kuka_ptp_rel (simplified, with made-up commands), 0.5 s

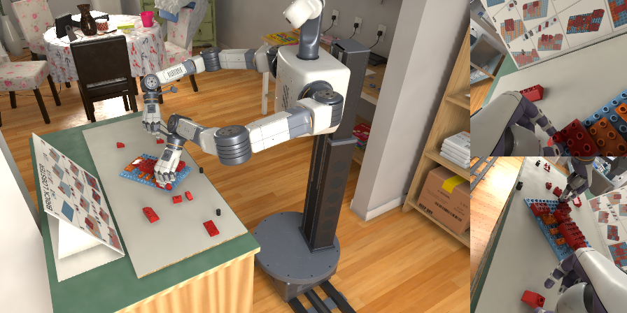R joints 76 45 -83 70 116 -67 -68, 609 -229 52, 0 0 -100, 10 100 0, 16, tips 15 24 125, 15 69 126, 6 43 74, -10 40 66, -21 39 60. L joints 86 19 -103 88 55 -96 120, 601 106 44, -2 2 -100, -66 -76 0, 3, tips 17 -33 124, 18 -58 126, 6 -45 63, -10 -43 56, -22 -42 51. Torso joints 663. Base. Camera 582 1146 888, -18 -79 -58, -97 23 -1

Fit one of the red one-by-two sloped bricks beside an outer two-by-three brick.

R: PTP_REL {A1 0.00, A2 -0.03, A3 0.00, A4 -0.06, A5 0.00, A6 -0.01, A7 -0.02}
R: GRIP(16.6)
L: PTP_REL {A1 -0.26, A2 0.00, A3 -0.10, A4 -0.13, A5 -0.22, A6 0.20, A7 0.05}
L: GRIP(0.0)
